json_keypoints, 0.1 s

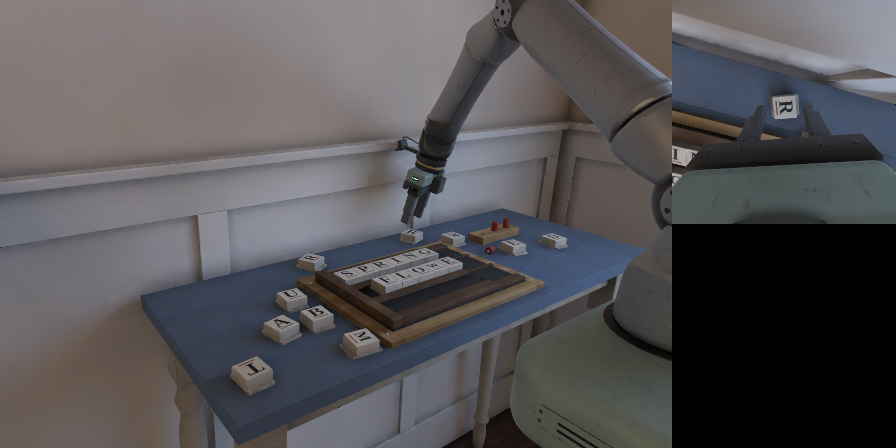R 671 -162 863, 24 9 -97, 34 -94 0, 54. Base. Camera -154 639 1212, 78 -55 -31, -57 -82 1
{"arm": {"points": [641.8, -172.7, 979.0, 658.4, -126.9, 863.3, 683.7, -196.3, 863.0]}, "base": [0.0, 0.0, 0.000]}

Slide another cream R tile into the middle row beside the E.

{"arm": {"points": [641.6, -172.8, 976.1, 658.1, -127.0, 860.4, 683.6, -196.3, 860.2]}, "base": [-0.1, 0.1, 0.000]}
